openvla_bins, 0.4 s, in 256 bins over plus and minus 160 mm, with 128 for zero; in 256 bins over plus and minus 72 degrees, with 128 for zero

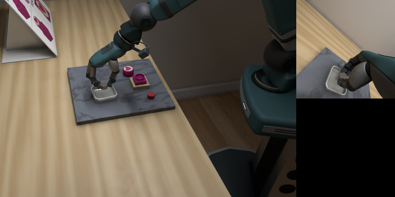R -133 -45 933, -6 77 63, -99 6 -16, 17, tips 15 31 124, 21 63 125, 5 64 125. Camera 628, 5 -77 -64

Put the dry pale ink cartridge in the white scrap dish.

127 139 137 128 128 128 6 128 128 128 128 128 128 128 128 128
